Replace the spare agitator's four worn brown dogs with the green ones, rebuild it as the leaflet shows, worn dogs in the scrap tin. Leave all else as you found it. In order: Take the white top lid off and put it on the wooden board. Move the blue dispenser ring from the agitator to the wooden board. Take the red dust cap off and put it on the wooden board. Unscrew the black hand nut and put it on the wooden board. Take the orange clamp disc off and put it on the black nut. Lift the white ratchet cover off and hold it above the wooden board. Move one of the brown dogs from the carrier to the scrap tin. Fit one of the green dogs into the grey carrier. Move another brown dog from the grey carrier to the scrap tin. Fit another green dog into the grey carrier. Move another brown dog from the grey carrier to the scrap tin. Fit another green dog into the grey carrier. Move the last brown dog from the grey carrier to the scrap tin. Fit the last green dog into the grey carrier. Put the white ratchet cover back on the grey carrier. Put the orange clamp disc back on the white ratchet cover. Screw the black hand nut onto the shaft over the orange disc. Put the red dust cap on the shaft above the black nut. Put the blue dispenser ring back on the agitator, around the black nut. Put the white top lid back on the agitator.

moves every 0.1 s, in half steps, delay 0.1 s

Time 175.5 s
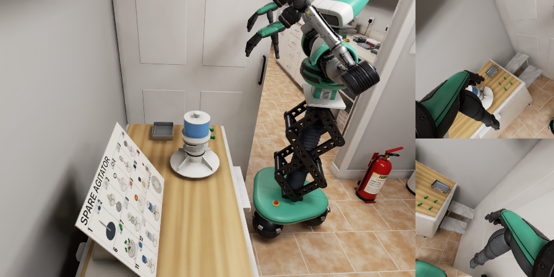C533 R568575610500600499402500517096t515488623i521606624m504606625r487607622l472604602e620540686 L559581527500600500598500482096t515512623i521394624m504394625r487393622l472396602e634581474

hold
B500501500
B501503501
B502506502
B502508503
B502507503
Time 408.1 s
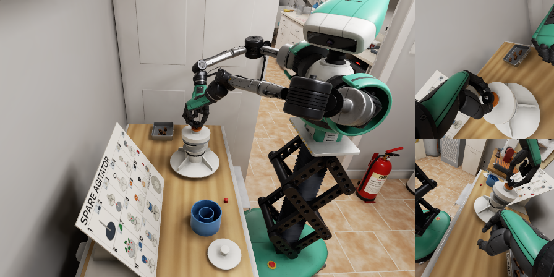C533 R506657531521598498492500400008t515530624i515563625m506543574r490540566l478539560e561595603 L497637478501600499592499460021t515475624i525438626m506439625r490457556l478458551e565571398

L499502499500590500500
L499504499501590501500
L500504497501590501500i496518493
L500504497500594500500
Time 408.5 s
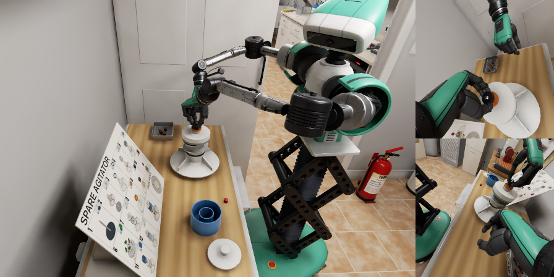C533 R506656532521598498492500400008t515530624i515563625m506543574r490540566l478539560e561595603 L497637478500600500552500414021t515475624i525437626m506439625r490457556l478458551e564581395

L500506497499604499500
L500506497499612499500
L500506497501618499500e448532591
L501506499500622500500
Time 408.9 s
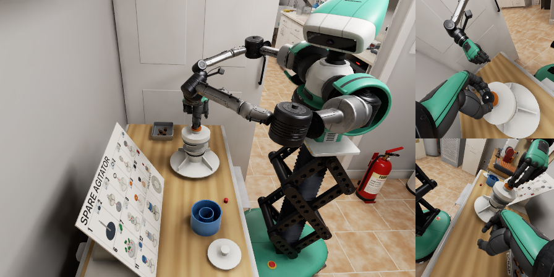C533 R506656532521598498492500400008t515530624i515563625m506543574r490540566l478539560e561595603 L497637478500600500481500402021t516475624i524437626m506439625r490457556l478458551e556590406

L501506499500622500500
L501504499499604499500
L501504499499562499500
hold
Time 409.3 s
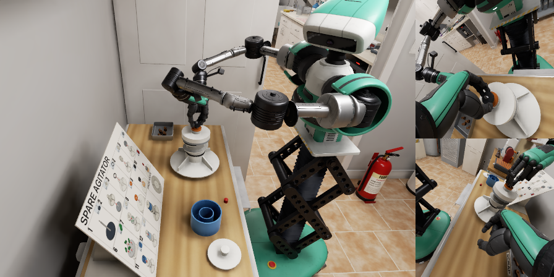C533 R506656532521598498492500400008t515530624i515563625m506543574r490540566l478539560e561595603 L497637478500600501424501435021t516475624i524437626m506439624r490457556l478458551e549591428

hold
hold
Lt502477494i497516495m500507498
L497502497t501490498i499507498m500503499
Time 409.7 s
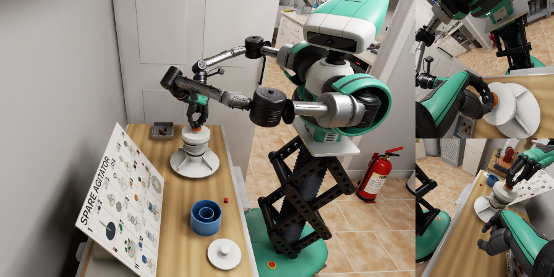C533 R506656531521598498492500400008t515530624i515563625m506543574r490540566l478539560e561595603 L497637478500600501423500437022t515475624i524437626m506439625r490457556l478458551e549591429

Lt500501500i500499500m500499500
L497504497499494501500i500499500
L497504497499454501500t500502500i500499500m500499500e512496437
L497502494500410500500t500502500i500498500m500498500
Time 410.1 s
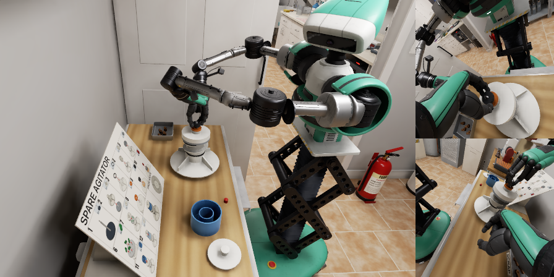C533 R506656532521598498492500400008t515530624i515563625m506543574r490540566l478539560e561595603 L497637479500600499430499429026t515477624i524435626m506437625r490457556l478458551e549591425

L498498493501386501500t500504500i500496500m500495500
L500498494503380503500t500504500i499492499m500492500r500501502l500501501e551488375
L500496497503380503500t500501500m501492500r500502506l501502506
L500496500503384503500t500498500i499496499m501495500r500502504l500502504e554452419
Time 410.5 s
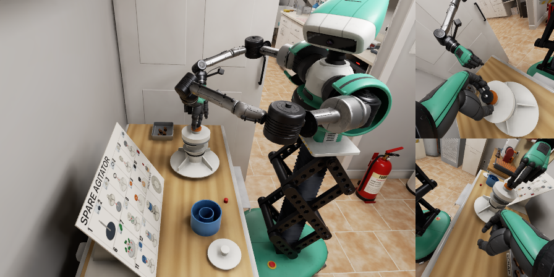C533 R506656531521598498492500400008t515530624i515563625m506543574r490540566l478539560e561595603 L497638477500600499502499400037t515480624i524428625m506429625r490458558l478459552e559589401

L500496503503394503500i500500499m501499500r500502507l501502504e542436449
L500494503503406503500i500502500l500501504
L501498501504412501500r500501505l501500504
L500494503503414503500e513434509
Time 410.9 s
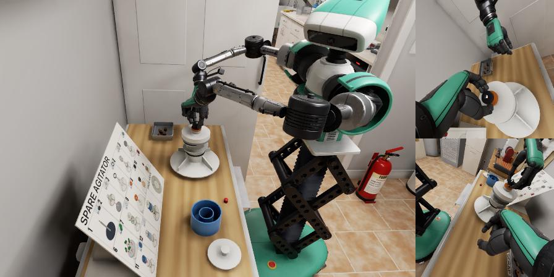C533 R506657532521598498492500400008t515530624i515563625m506543574r490540566l478539560e561594603 L497637478500600500565500424035t515478624i524428625m507428625r490460565l478461558e565577395

L501498501501414501500e503458514
L501498501500410500500l500500501e489484523
L500496503500400500500
L499496501500390500500
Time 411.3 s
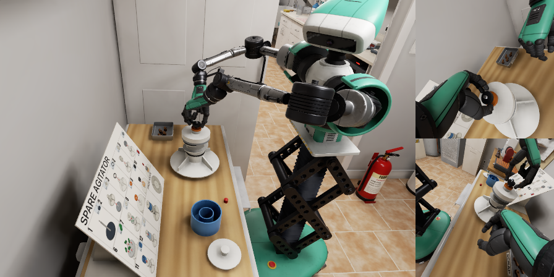C533 R506656531521598498492500400008t515530624i515563625m506543574r490540566l478539560e561595603 L497637478501600500597499476035t515478624i524429625m507428625r490460566l479461560e564571399

L500498503500384500500
L501498501500380500500e459484596
L501500501500378500500
L500498500497378500500e464504609
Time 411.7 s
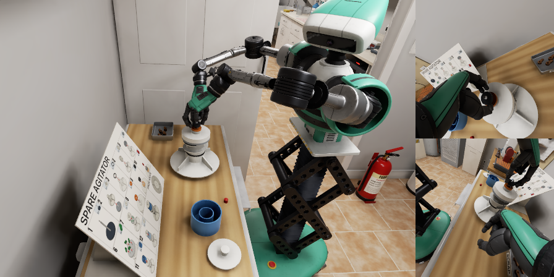C533 R506656532521598498492500400008t515530624i515563625m506543574r490540566l478539560e561595603 L497637478500600502584499555035t515478624i524429625m507428625r490460566l479461560e556568416

L503502500499380499500e471510607
L504500501499380499500
L506502500500380497500e482534593
L506500500500380497500e483556580
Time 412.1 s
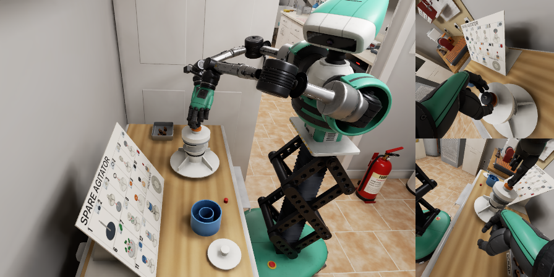C533 R506657532521598498492500400008t515530624i515563625m506543574r490540566l478539560e561594603 L497637477499600500516500599035t515478624i524429625m507428625r490460566l479461560e551572436

L504500498500380497500e490546581
Re500498500 L504502498500394497500e501522581
L501498501500436500500
L501498501501476501500
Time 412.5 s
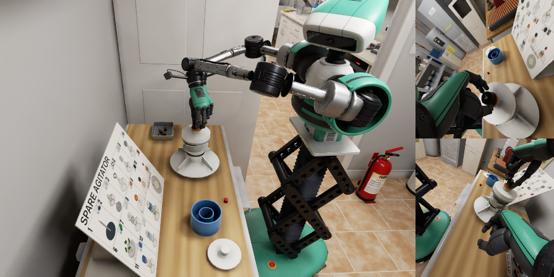C533 R505657532521598498492500400008t515530624i515563625m506543574r490540566l478539560e561594603 L497638477500600499449500586035t515478624i524429625m507428625r490460566l479461560e551578450

hold
hold
L499502499t500499500i500501500m500501500
Lt500493500i500506500m500507500
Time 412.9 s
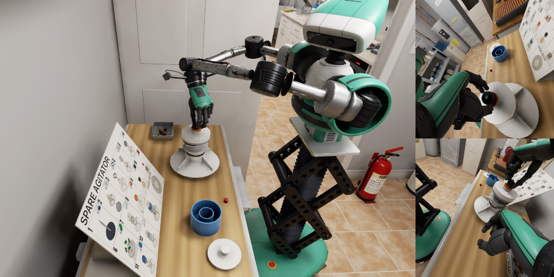C533 R506656531521598498492500400008t515530624i515563625m506543574r490540566l478539560e561594603 L497637477500600500448500585034t515478624i524429625m507428625r490460566l479461560e550578450

L500500500499502499500t500495500i500505500m500505500
Lt500493498i500503499m499503499r500500499l500500499
Lt501485496i499505499m499505498r500500497l500500497
L501500499500508500500t502476492i499509497m499509496l501500497
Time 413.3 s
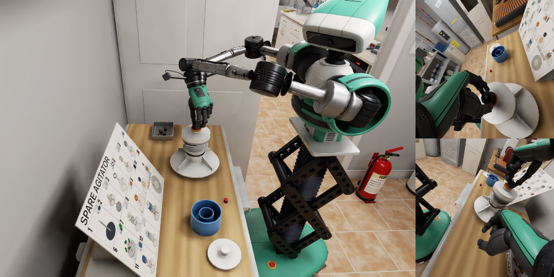C533 R505657532521598498492500400008t515530624i515563625m506543574r490540566l478539560e561594603 L497637477500600500449500586026t515474624i524433625m506433625r490460565l479461559e550578450

L501500499500546500500i499510497m500509496r500500497e499486466
L501500499500588500500t502476492i499511497m500510496r500500497l501499497e498482432
L500498500500614500500
L499496499500620500500i498511497r500500497
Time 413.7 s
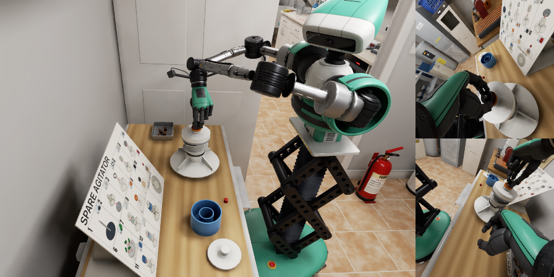C533 R505656532521598498492500400008t515530624i515563625m506543574r490540566l478539560e561594603 L497638477500600500496500600023t516472624i524434625m506434624r491460561l479460555e550575440

L499498499500620500500r500500497l500500498
L499498499500620500500t501477492l500500498
L497498500500620500500
L497498500501618501500r499499498l500499498e532486401
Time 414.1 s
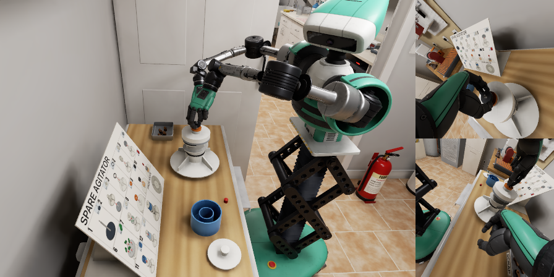C533 R506656532521598498492500400008t515530624i515563625m506543574r490540566l478539560e561594603 L497638478501600500572500570023t516472624i524434625m506434624r491460558l479460553e554569422

L497498500501618501500
L497498500500620500500
L497498500500618500500t501476492r500498499l500499499e541518409
L496498499501614501500
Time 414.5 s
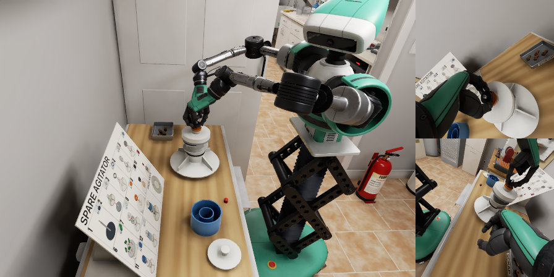C533 R506656531521598498492500400008t515530624i515563625m506543574r490540566l478539560e561594603 L498638478501600499600499495023t516472624i524435625m506434624r490459557l478459551e562571403

L496498499501604501500
L496500499501596501500
L496500499501590499500
L496500499501588499500
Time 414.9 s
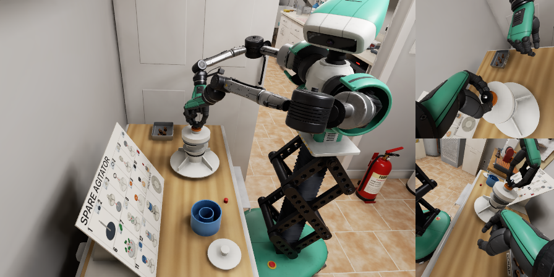C533 R506656531521598498492500400008t515530624i515563625m506543574r490540566l478539560e561594603 L498638478500600499574499432023t516472624i524435625m506434624r490458556l478458551e565577394

L496500499501588499500
L496502499501594499500
L496502499501602499500t499477492m500510497r500499499
L497502500501612496500
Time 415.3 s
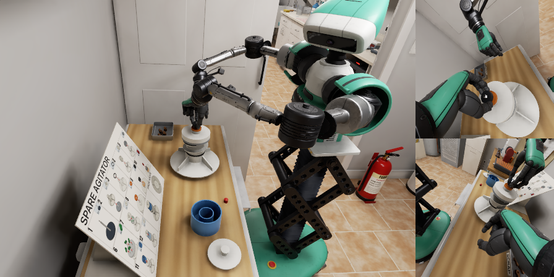C533 R506656531521598498492500400008t515530624i515563625m506543574r490540566l478539560e561594603 L497637478499600499518499402023t516472624i524434625m506434624r490458556l478458551e561588398

L497502500501618496500e448526597
L499504501500620497500
L499504501500620497500
L500502503500600497500
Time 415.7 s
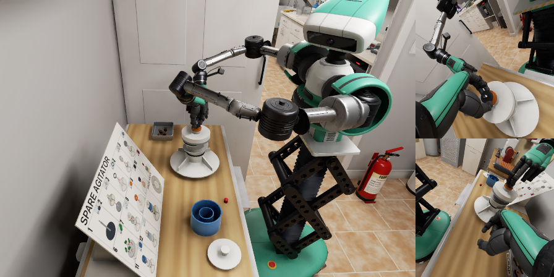C533 R506656531521598498492500400008t515530624i515563625m506543574r490540566l478539560e561594603 L497637478499600500440499420023t516471624i524434625m506433625r490457556l478458551e551592419

L500502503500556497500
hold
L501502501
Lt498478492
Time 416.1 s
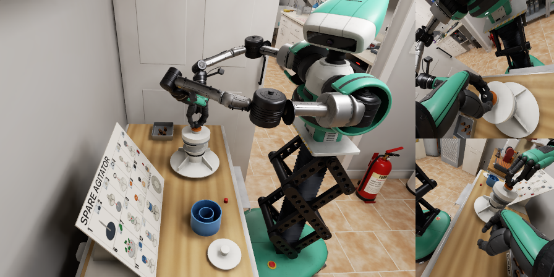C533 R506656531521598498492500400008t515530624i515563625m506543574r490540566l478539560e561594603 L497637478499600501422500437023t516471624i524434625m506433625r490457556l478458551e549592429

Lt498482494i498510497m500509497
L501502501t499493498i499504499m500503499
L501502501499500499500t501500500i500499500m500499500
Lt501501500i500498500
L500502500499494499500t500501500i500498500m500498500
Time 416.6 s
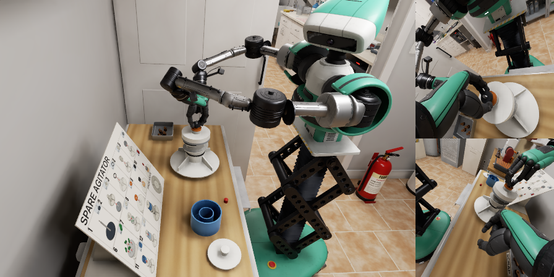C533 R506656532521598498492500400008t515530624i515563625m506543574r490540566l478539560e561594603 L497637478499600500422500438025t516473624i524433625m506433625r490457556l478458551e549592429

L500502500499458499500t500502500i500498500m500498500e508498447
L499500499500414500500t500502500i500497500m500497500
L500500497501386499500t500502500m500498500
L501496496503378500500t500502500i500499500r500501502l500501501e552490374
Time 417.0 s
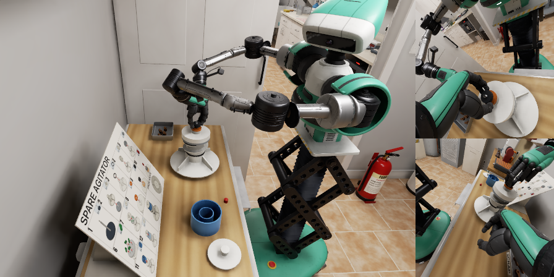C533 R505657532521598498492500400008t515530624i515563625m506543574r490540566l478539560e561595603 L497638478499600499450499413030t516475624i524430625m506430625r490457556l478458551e553592412

L503496500503380500500t499502500r500502504l500502504
L501494501503382503500r500503504l500501503e551460416
L502498504504392501500r500503503l500501502e542446443
L500498503504402501500r500500505l501502503
